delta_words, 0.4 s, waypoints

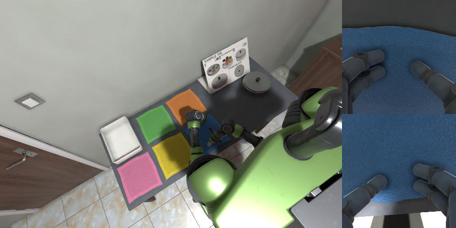R 187 1181 359, 0 100 1, 86 -1 51, 34, tips 0 -25 146, 12 26 147, -12 26 147. L 101 1181 505, 0 100 0, 86 0 50, 33, tips 0 24 145, 12 -27 147, -12 -25 147. Base. Camera 1980, -9 89 46, 99 10 0

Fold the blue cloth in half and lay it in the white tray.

R left 1 down 1 tipaway 0 close 15t500508500i500493499m500493499 L down 1 tipaway 0 close 14t500492500i500507500m500508499 B500500500
